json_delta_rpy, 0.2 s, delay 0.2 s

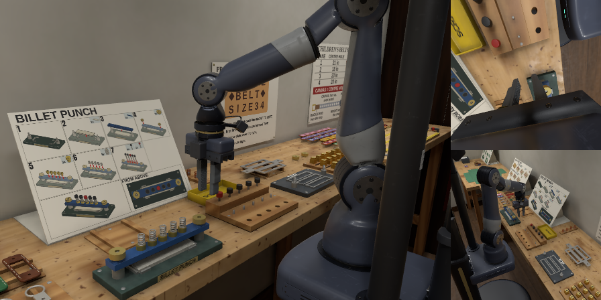R 338 198 107, 0 1 -100, -100 -1 0, 27. Base. Camera -239 779 413, 65 -72 -26, -74 -68 3

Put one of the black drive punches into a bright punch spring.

{"arm": {"position": {"x": 13.9, "y": -39.5, "z": -4.2}}}
